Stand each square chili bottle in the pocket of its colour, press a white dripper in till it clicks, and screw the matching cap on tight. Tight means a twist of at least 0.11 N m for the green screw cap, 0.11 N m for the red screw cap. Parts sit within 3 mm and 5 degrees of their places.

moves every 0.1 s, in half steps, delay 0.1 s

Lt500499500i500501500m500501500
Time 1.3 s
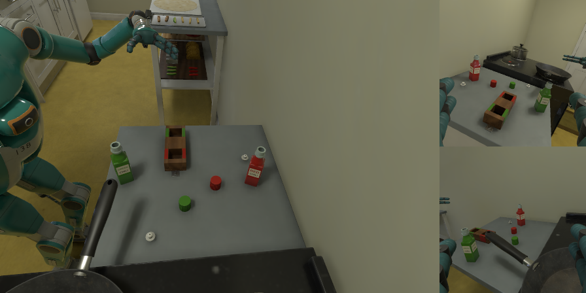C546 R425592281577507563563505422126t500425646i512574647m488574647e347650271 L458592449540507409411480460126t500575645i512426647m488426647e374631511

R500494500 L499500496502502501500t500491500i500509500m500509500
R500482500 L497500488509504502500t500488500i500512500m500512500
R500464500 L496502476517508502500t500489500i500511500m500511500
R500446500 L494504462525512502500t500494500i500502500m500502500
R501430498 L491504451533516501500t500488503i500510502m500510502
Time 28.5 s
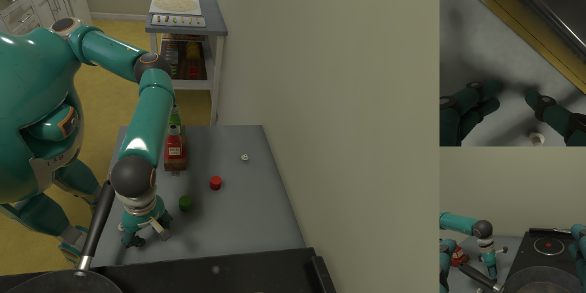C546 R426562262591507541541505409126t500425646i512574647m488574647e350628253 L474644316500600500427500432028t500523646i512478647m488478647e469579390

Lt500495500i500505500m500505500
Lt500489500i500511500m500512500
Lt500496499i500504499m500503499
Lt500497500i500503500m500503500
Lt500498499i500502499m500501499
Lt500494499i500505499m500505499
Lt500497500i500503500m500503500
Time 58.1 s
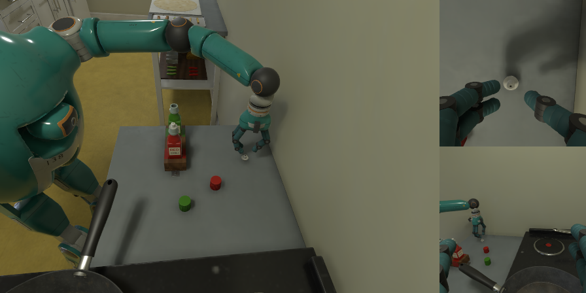C546 R426562262591507541541505409126t500425646i512574647m488574647e350627253 L539636385500600500600500497027t500522645i512478646m488478646e483572434

L498538500
L500526500i500499500m500499500
L500516500
hold
hold
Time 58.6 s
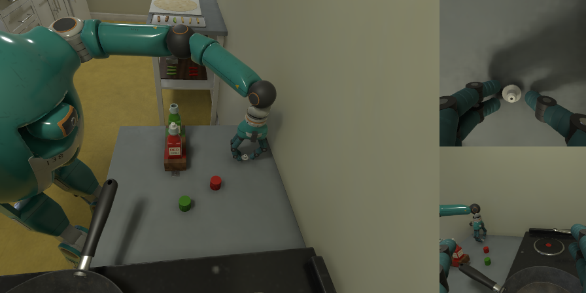C546 R426562262591507541541505409126t500425646i512574647m488574647e350627253 L539644385500600500600500497027t500523645i512478646m488478646e483577434

Lt500497500i500504500m500504500
Lt500489500i500511500m500511500
Lt500498500i500502500m500502500
Lt500499500i500502500m500502500
Lt500496500i500505500m500505500
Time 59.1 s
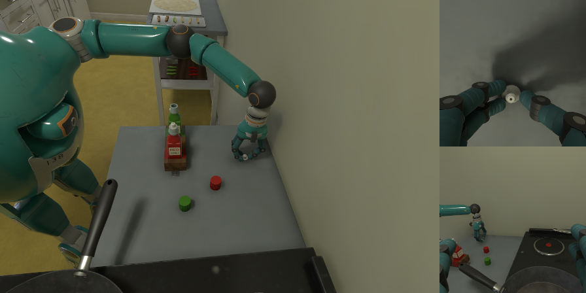C546 R426562262591507541541505409126t500425646i512574647m488574647e350627253 L539644385500600500600500497016t500517645i512484646m488484646e483577434

Lt500496500i500505500m500505500
Lt500496500i500505500m500505500
Lt500499499i500501499m500501499
L500502500t500496498i500503498m500503498
hold
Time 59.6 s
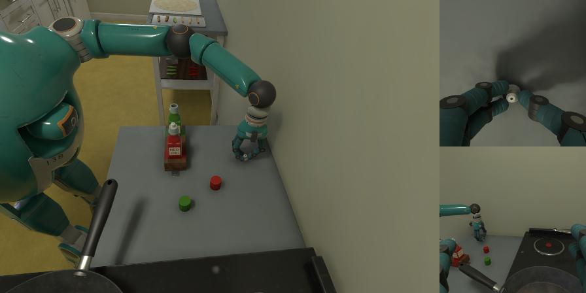C546 R426562262591507541541505409126t500425646i512574647m488574647e350627253 L539644385500600500600500497009t500514645i512488646m488488646e483577434

Lt500496499i500503499m500503499
L500496500t500496499
L500490500t500495498i500504499m500504499
L498480500t500495498
L494470502t500494498i500505498m500506498
